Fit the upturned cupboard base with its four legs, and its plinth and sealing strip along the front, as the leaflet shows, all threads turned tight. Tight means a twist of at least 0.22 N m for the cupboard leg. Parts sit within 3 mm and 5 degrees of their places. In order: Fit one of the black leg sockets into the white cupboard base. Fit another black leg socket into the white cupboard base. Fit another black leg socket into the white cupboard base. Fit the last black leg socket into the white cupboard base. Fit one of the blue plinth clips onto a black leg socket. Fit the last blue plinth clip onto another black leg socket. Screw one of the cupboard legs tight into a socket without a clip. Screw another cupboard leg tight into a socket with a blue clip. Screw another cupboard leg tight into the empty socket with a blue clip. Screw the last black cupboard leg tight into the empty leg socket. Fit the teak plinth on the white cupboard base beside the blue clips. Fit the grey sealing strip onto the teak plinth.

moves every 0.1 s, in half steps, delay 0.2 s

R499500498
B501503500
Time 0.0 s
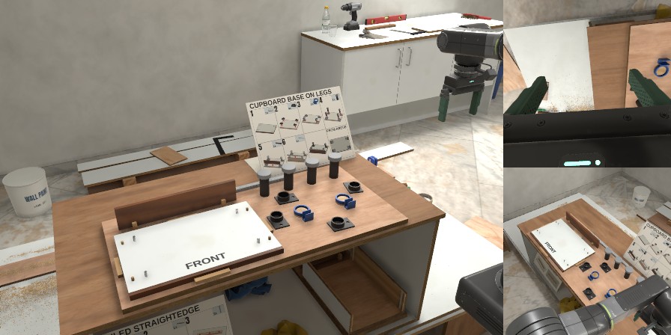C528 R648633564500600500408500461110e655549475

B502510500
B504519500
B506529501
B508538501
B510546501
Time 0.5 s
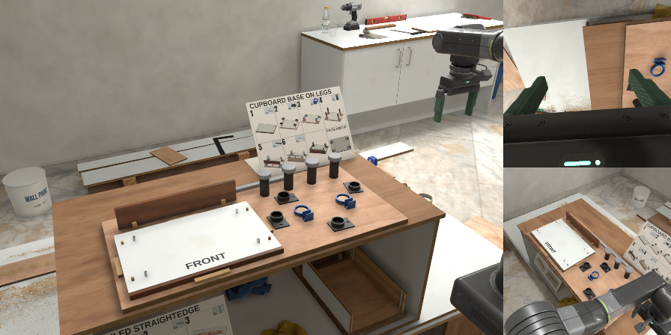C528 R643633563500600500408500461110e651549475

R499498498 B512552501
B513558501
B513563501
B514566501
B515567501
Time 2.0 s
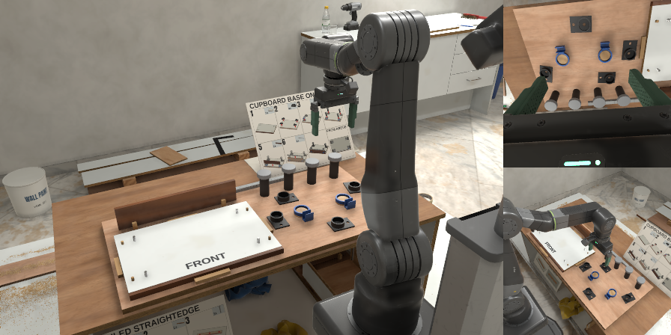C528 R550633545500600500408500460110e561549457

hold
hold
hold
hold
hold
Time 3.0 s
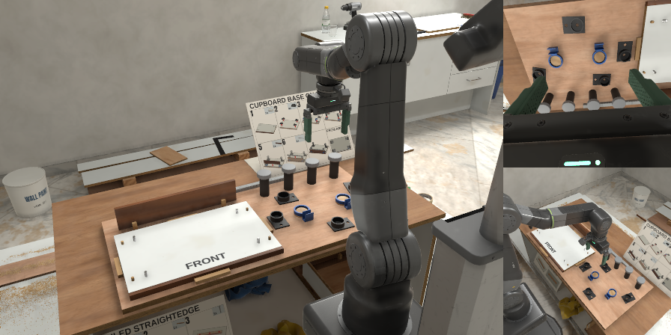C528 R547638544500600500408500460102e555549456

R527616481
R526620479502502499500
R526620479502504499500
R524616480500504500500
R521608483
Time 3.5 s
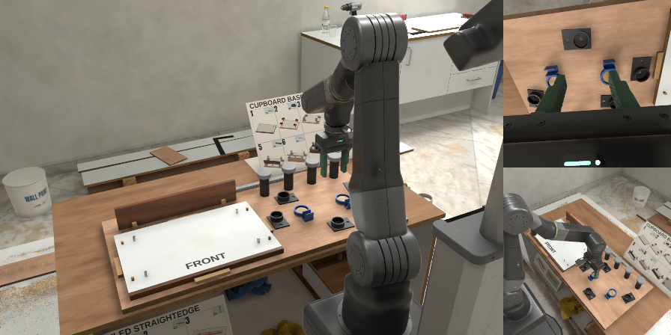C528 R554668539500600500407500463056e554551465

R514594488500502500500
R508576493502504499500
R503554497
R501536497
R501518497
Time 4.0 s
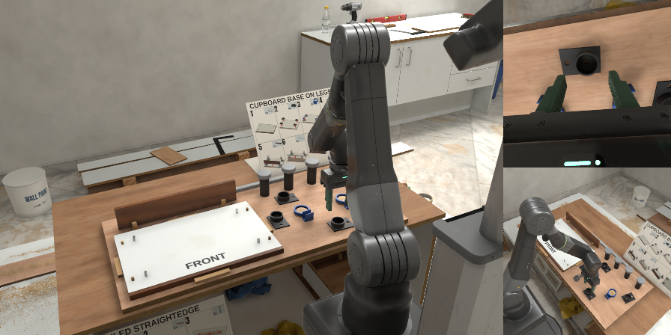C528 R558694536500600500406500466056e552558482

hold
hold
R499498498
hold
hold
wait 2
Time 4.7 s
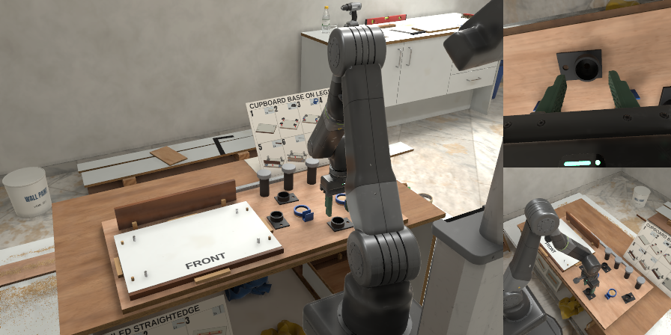C528 R558698536500600500406500466056e551561486

hold
R500516496
R500536496
R501542497
R500534500
R499518498
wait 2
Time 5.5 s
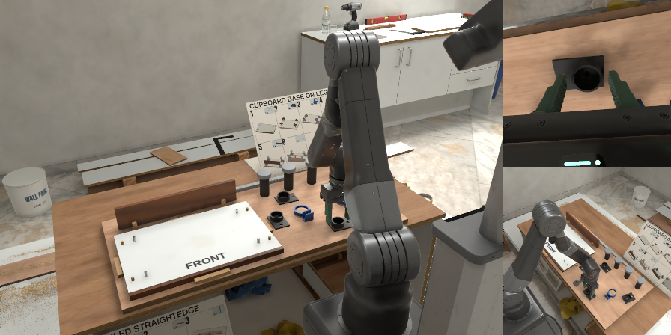C528 R558705536500600500406500466056e550565493

R501498497500500500476
hold
hold
hold
hold
hold
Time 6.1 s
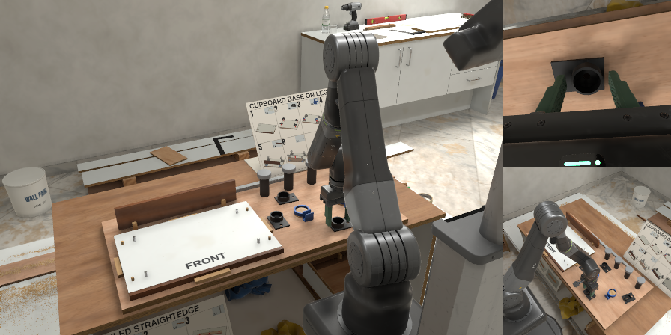C528 R558706535500600500406500466056e549565494

hold
hold
R499482498
R494464496
R473452487
R448450478500498500500
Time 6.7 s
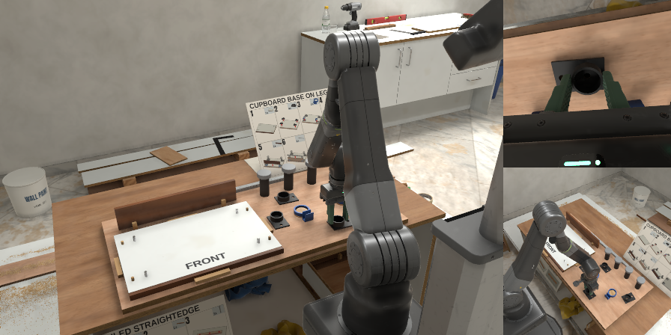C528 R558704536500600500406500466041e550565492

R420458468
R400472461500498500500
R390484456498496501500
R386492453499496503500
R386496453501496502500
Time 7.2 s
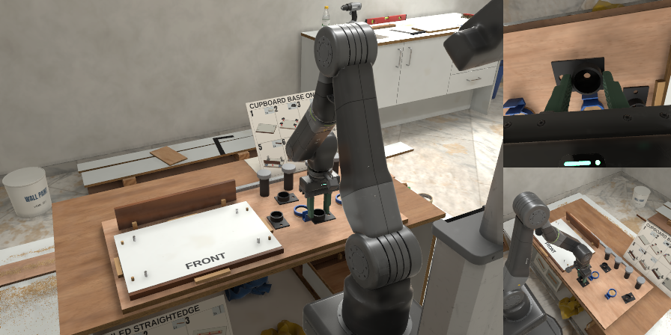C528 R539694528501600500407501464041e543558479

R389498454
R394500456499496503500
R402502460499496503500
R416504467
R433506473498498501500
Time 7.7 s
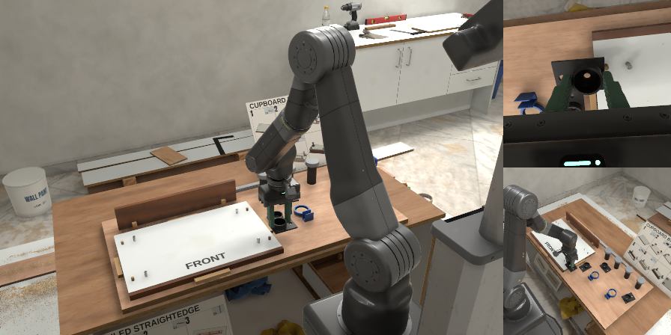C528 R509693516501600500408501461041e530557470

R458510482
R479514491
R492510497501500502500
R499502498
hold
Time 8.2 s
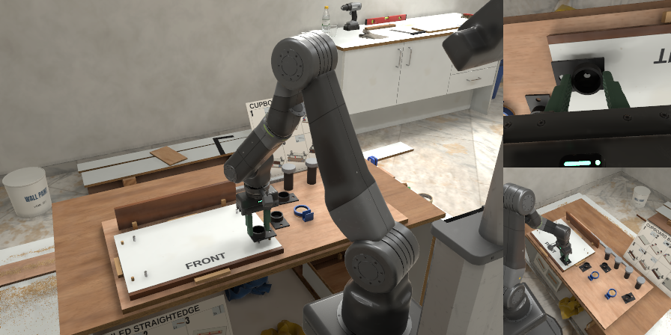C528 R496696511500600499408500460041e522559467

hold
R502500499
hold
hold
hold
R502500499
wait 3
R502500499
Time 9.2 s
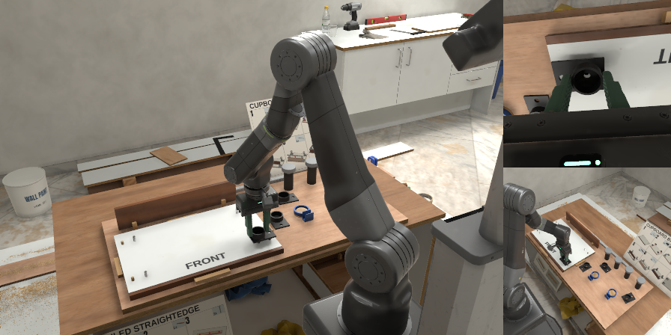C528 R496696511500600500408500460041e522560468

R503506501
R504510500
R502510499
R502508499
R502510499
R502510499
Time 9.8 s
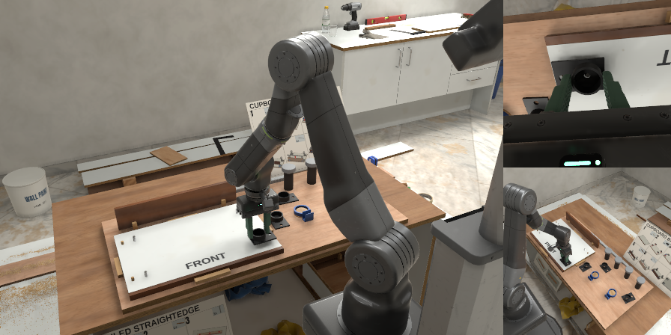C528 R496698511500600500408500460041e521561469

R501510497
R502510499
R502510499
R500508500
hold
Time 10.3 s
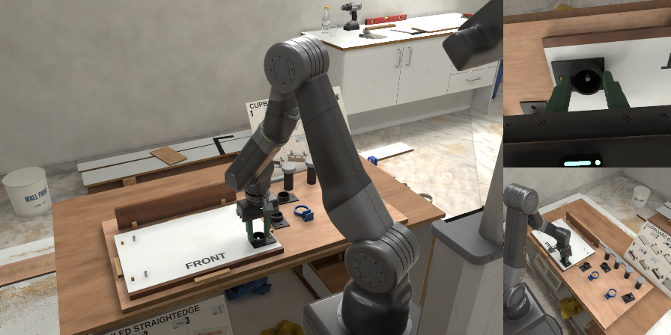C528 R496701511500600500408500460041e519562470

hold
R502498499
hold
hold
hold
R502500499500500500515
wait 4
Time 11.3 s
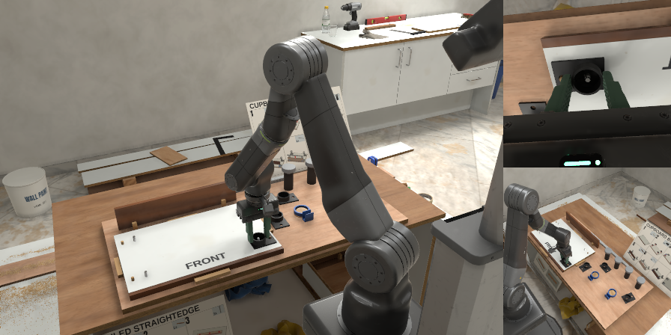C528 R496702511500600500408500460041e518563471

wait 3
R504482500
R509466507
R532464526500496500500
R556470549500490500500
R577478568500482500500
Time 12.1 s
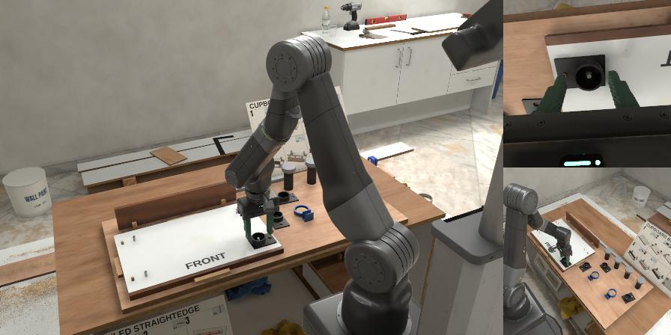C528 R497698512500600500408500460056e521561470

R590484580500474500500
R596492584502464499500
R597496586502456499500
R597498586502452499500
R595498587502452499500
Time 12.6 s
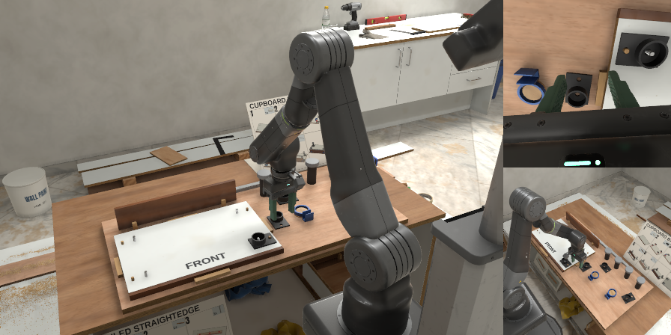C528 R517693530500600500418500442056e532560478

R595500587501452497500
R595500587501452497500
R596500584502452499500
R596500584500450500500
R595500585500450500500
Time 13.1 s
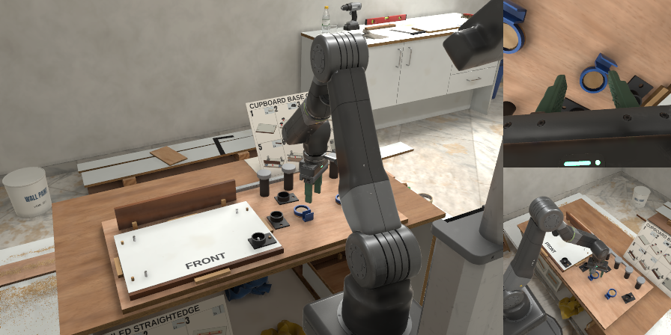C528 R543693554500600500451500413056e544565492

R595500585502452499500
R590502580502454499500
R584504574501458497500
R570508562501466497500
R554510549502474499500
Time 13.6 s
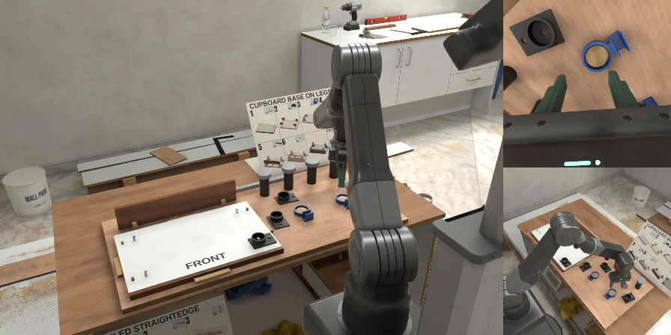C528 R568693577499600499494499400056e557575507

R537514533502484499500
R520516518502492499500
R507510506
hold
hold
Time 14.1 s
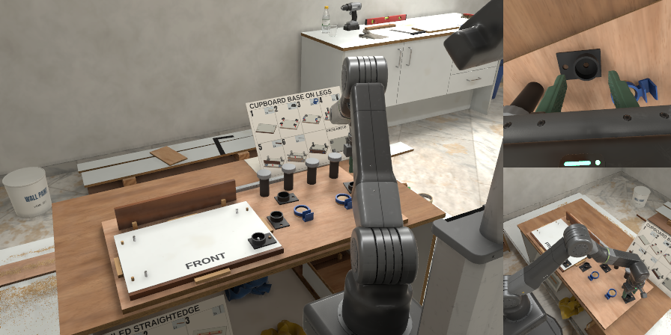C528 R582697590500600500515500401056e563585516

R499498498
hold
R499508496
R498528494
R499540496
R499538498
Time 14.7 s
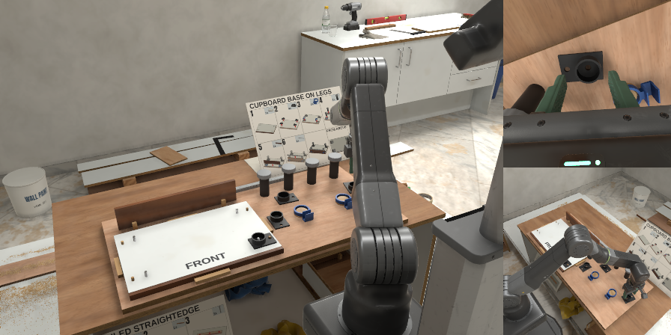C528 R582698590500600500516500401056e563585517

R499526498
hold
hold
R499498498500500500476
hold
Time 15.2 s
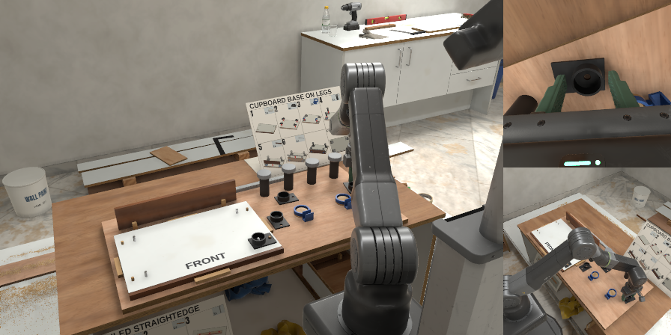C528 R582707590500600500516500401056e564589520

R499498498
hold
hold
hold
hold
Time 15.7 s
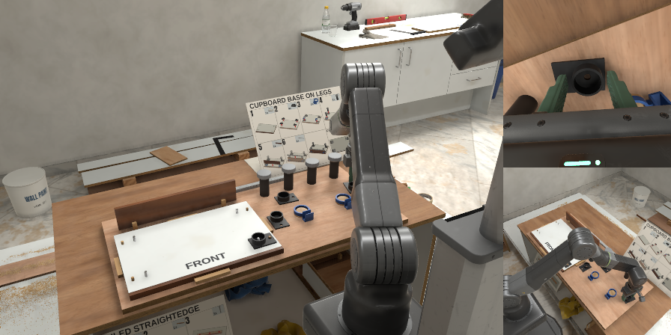C528 R582707590500600500516500401041e564589520

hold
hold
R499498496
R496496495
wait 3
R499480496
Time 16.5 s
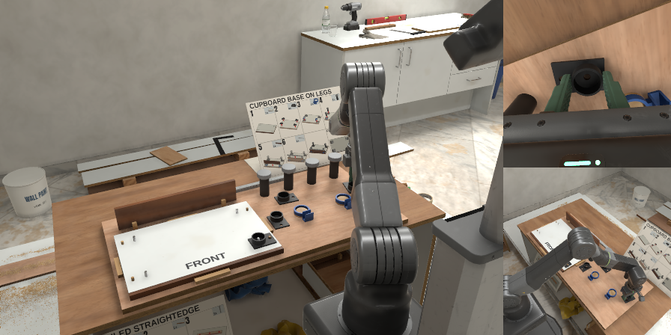C528 R581706589500600500516500401041e563589520

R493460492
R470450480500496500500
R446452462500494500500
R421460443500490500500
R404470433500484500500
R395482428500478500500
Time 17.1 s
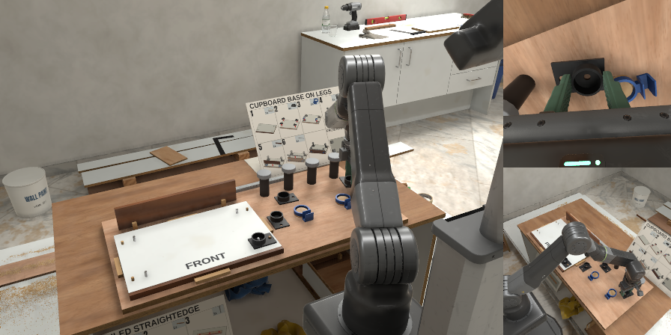C528 R577699587500600500517500402041e560582513

R395490426500474500500
R397494425498470501500
R395496426498464501500
R395498426501460502500
R395498426501460502500
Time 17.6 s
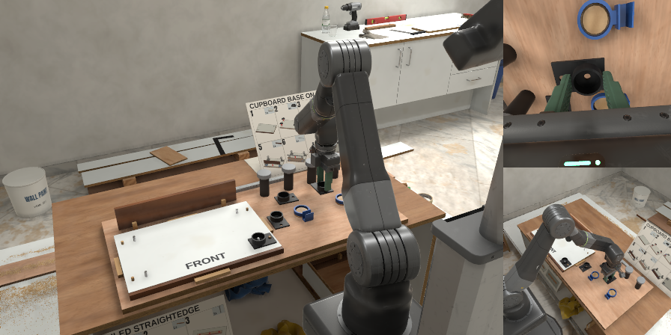C528 R548693567501600500538500408041e546570499

R397498425498460501500
R395500428498458501500
R395500428501458502500
R395498426501458502500
R397498425498458501500
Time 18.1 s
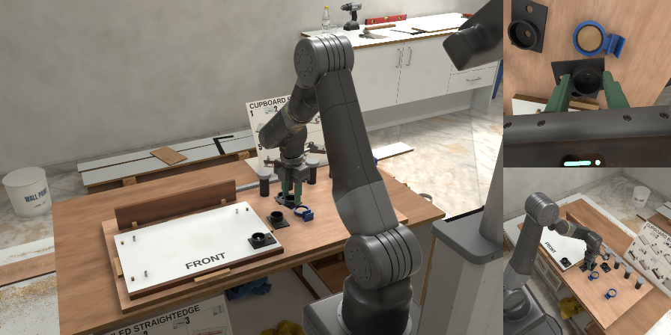C528 R520693547500600500570500429041e533565487

R395498428498460501500
R395498428500460500500
R397498427501458502500
R397498427499458503500
R395500428498460501500
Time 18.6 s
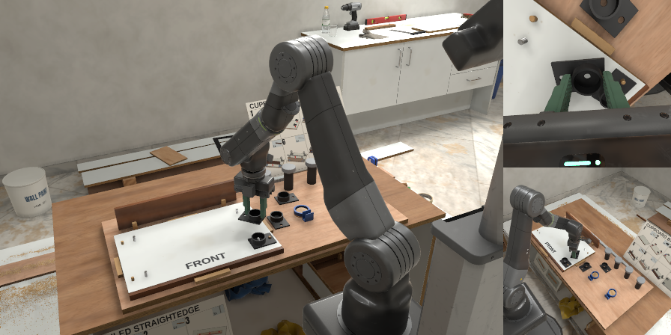C528 R494693529501600500590500457041e520563475

R395498428498460501500
R397498427499458503500
R397498427501458502500
R395498428500460500500
R397500427498464501500
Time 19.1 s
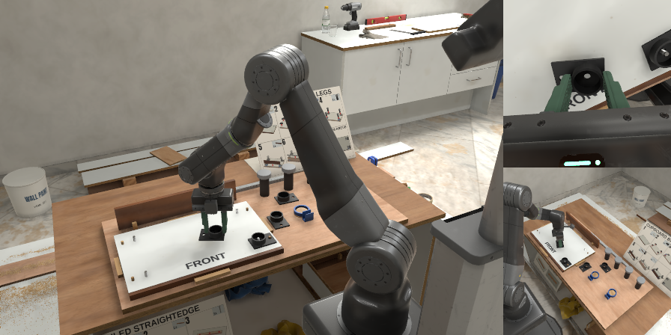C528 R463693508500600500600500499041e507566464

R398500429499468503500
R403500431499474503500
R410500437500478500500
R424500446500484500500
R440502457499488503500
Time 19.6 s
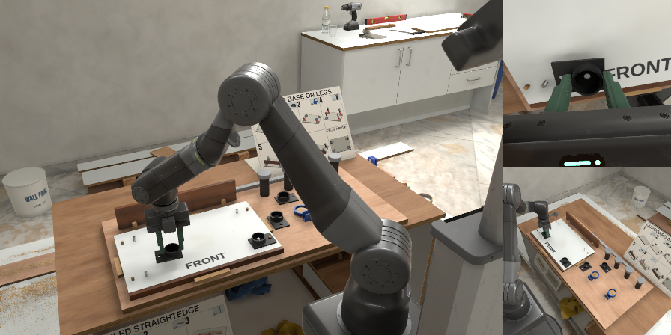C528 R435693488500600500595500531041e494572453

R461508473499494503500
R479512485
R493508494
R501502497
hold
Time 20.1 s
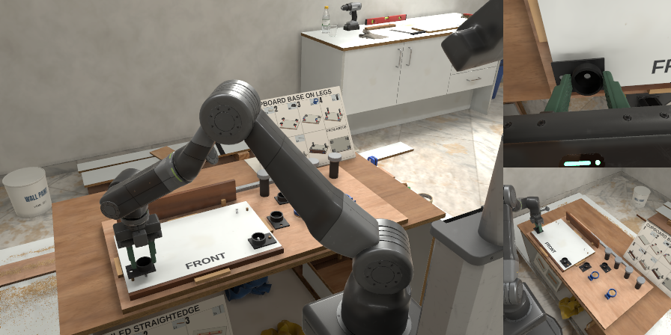C528 R420695478500600500592500540041e486578449

R502498499
hold
hold
R504498500
R505498502
hold
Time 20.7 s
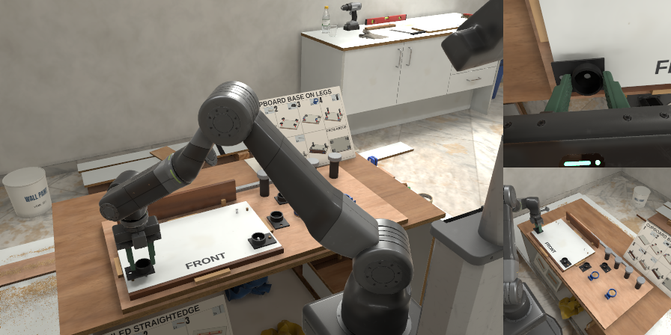C528 R420696478500600500592500540041e486578448

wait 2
R502500499
R503504501
R503508501
R504508500
R504508500
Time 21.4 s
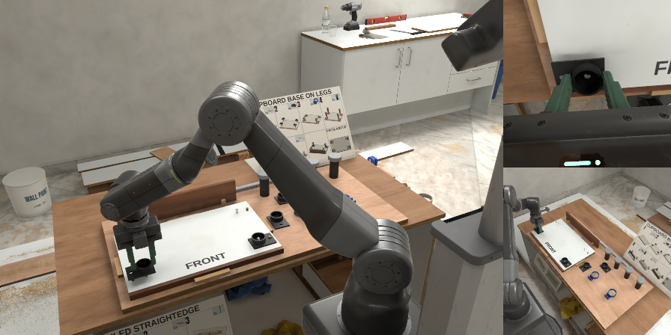C528 R420696478500600500592500540041e486579449

R503508501
R502508499
R502508499
R502508499
R502508499
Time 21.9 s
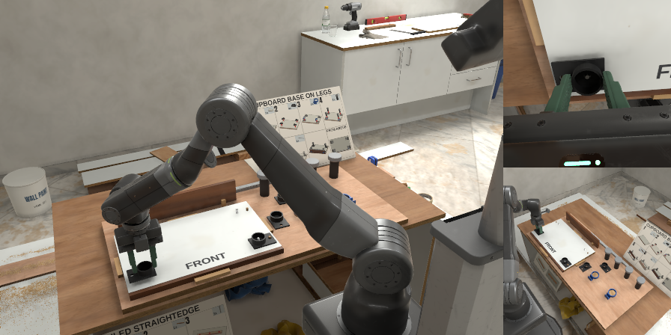C528 R420699479500600500592500540041e484580449

R502508499
R504508499
R504504499
R502500499
hold
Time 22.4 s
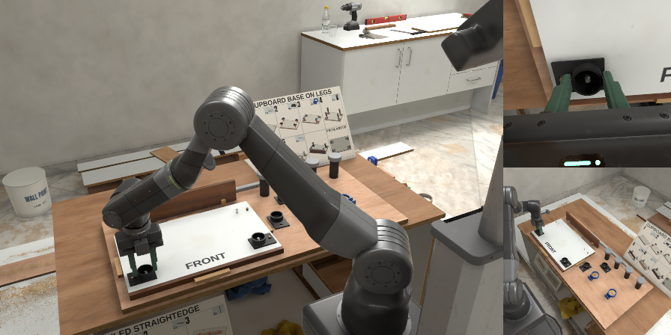C528 R420702478500600500592500540041e483581449

hold
R502500499502500499515
hold
hold
R502500499500500500500
hold
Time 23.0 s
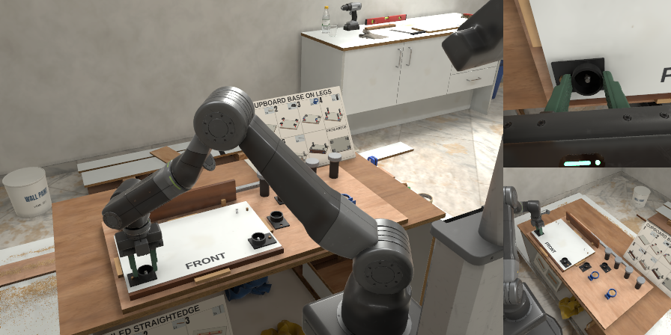C528 R420702478500600500592500540041e483581449

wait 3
R504482500
R511466506
R533460523500504500500
R560466541500510500500
R581474558500522500500
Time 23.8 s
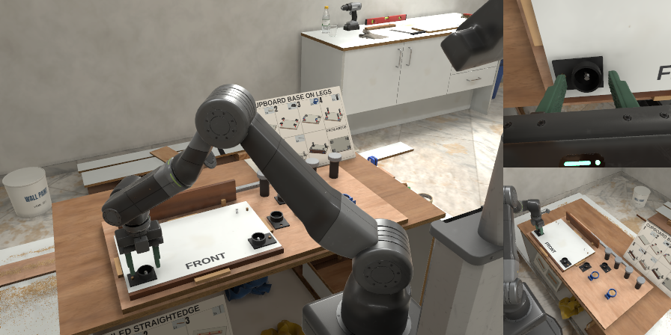C528 R421699479500600500592500540056e485579449

R595484570500534500500
R601490574500544500500
R603494573500552500500
R603496573500558500500
R603498575502560499500
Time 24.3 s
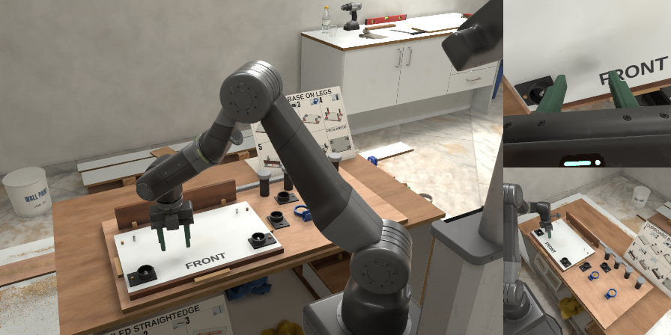C528 R442693495500600500599500516056e498570457

R603500575502558499500
R603498573499558498500
R603498573499558498500
R603498573502560499500
R603500573502560499500
